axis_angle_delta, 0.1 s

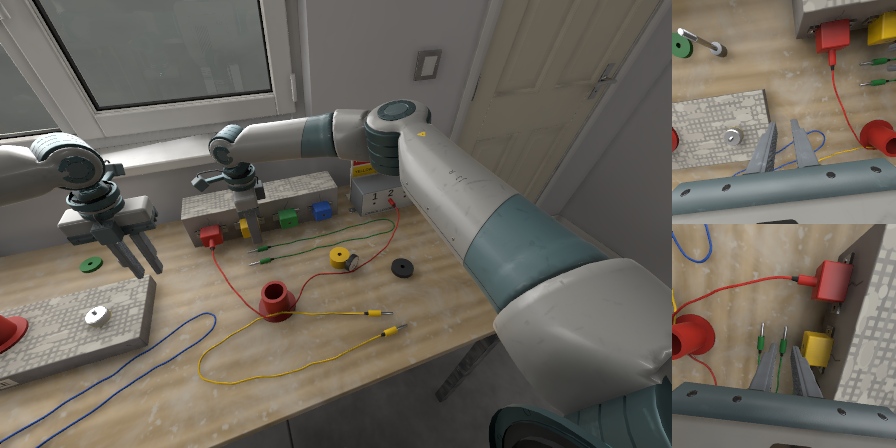R 702 -4 65, 0 0 -100, 100 0 0, 24. L 615 225 122, 0 0 -100, 0 -100 0, 24. Base. Camera 135 -27 591, 69 -25 -68, -34 -94 0

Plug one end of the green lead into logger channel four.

right position: 0.0 -0.5 -1.6; rotation: 0.34 0.19 -0.92 0.1; gripper: 1.8
left rotation: 1.00 0.04 0.06 0.1
base: 0.0 0.0 0.0
